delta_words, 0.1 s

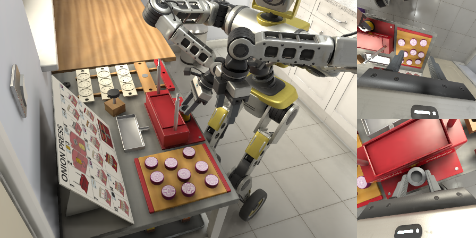R 77 737 876, -49 87 -8, -16 0 99, 45. L 165 529 621, 0 100 0, 33 0 -95, 62. Base. Camera 801, 4 67 74, 100 -6 0

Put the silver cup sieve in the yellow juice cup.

R right 0 open 17 L right 0 B500500500
